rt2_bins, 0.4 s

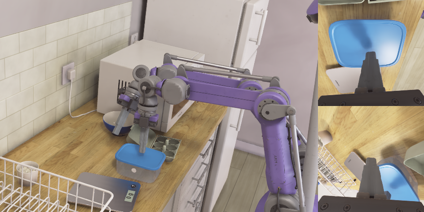R 592 158 1026, 8 56 -82, -58 -65 -50, 0. L 461 194 1012, -6 13 -99, -98 -21 3, 0. Camera -33 1355 1771, 33 -85 -42, -90 -41 12

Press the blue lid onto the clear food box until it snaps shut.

0 128 128 128 128 128 128 253 128 128 118 128 128 128 255
